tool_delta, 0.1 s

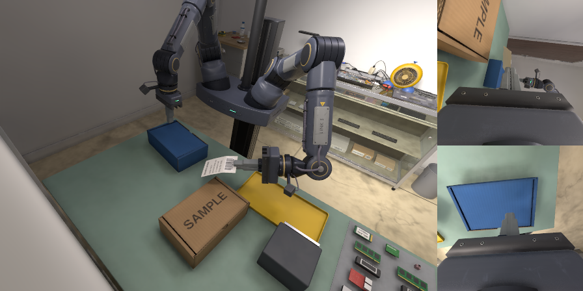R -154 448 693, 0 100 0, -68 0 73, 0. L 100 430 441, -96 21 16, -21 -98 4, 0. Base. Camera 1405, 6 63 77, 100 -10 0

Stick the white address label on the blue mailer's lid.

R500500500500500500501 L471508547500481503500 B500500500
